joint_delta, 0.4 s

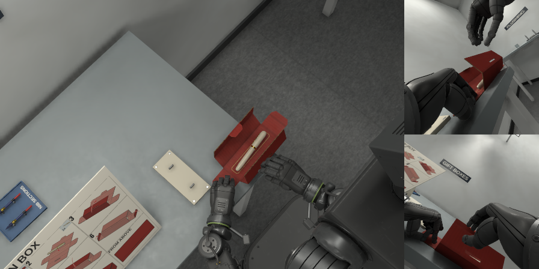R joints -20 16 -63 116 -92 -54 89, 293 44 97, 72 19 -67, 68 3 74, 18, tips 13 24 104, 18 54 105, 3 55 105, -10 55 102, -23 57 91. L joints -17 34 -22 98 -49 34 70, 356 102 7, 33 -63 -70, -44 55 -71, 0, tips 17 -37 67, 14 -43 105, 5 -37 62, -9 -34 56, -19 -33 50. Torso joints 784. Base. Camera 162 405 1467, 23 -23 -95, -74 -68 -1

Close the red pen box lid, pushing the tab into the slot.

R556485457317304403710500t500500500i500501500m500500500l500500500 L502499497496498499500500i500502499m500500500r500500500l500500500 B500500500
